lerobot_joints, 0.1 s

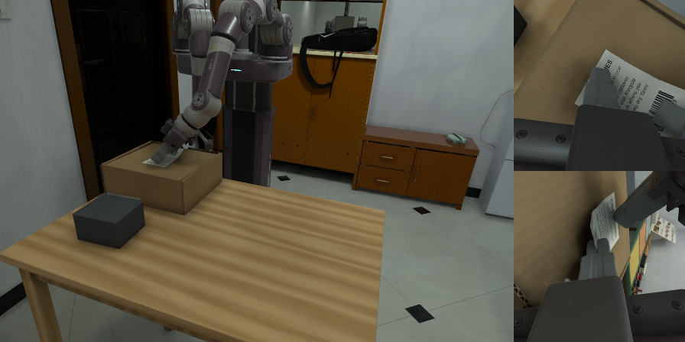R joints -40 67 28 91 37 -71 -86, 496 6 118, 91 1 -42, 42 2 91, 0. L joints -4 65 24 62 -99 -37 46, 582 17 123, 25 -62 -74, -93 -38 0, 0. Torso joints 832. Base. Camera 1356 623 510, -86 -32 -41, -37 93 4
{"right_j1.pos": -39.7, "right_j2.pos": 67.4, "right_j3.pos": 28.5, "right_j4.pos": 91.4, "right_j5.pos": 37.1, "right_j6.pos": -71.1, "right_j7.pos": -86.0, "right_grip.pos": 0, "left_j1.pos": -4.3, "left_j2.pos": 65.2, "left_j3.pos": 23.7, "left_j4.pos": 62.1, "left_j5.pos": -99.4, "left_j6.pos": -37.5, "left_j7.pos": 45.7, "left_grip.pos": 0, "t1.pos": 832.5, "forward.pos": 0.0, "left.pos": 0.0, "turn_left.pos": 0.0}

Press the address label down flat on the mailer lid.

{"right_j1.pos": -39.6, "right_j2.pos": 67.4, "right_j3.pos": 28.5, "right_j4.pos": 91.3, "right_j5.pos": 37.2, "right_j6.pos": -71.0, "right_j7.pos": -86.1, "right_grip.pos": 0, "left_j1.pos": -4.3, "left_j2.pos": 65.4, "left_j3.pos": 23.7, "left_j4.pos": 62.0, "left_j5.pos": -99.2, "left_j6.pos": -37.4, "left_j7.pos": 45.5, "left_grip.pos": 2, "t1.pos": 832.4, "forward.pos": 0.0, "left.pos": 0.0, "turn_left.pos": 0.0}
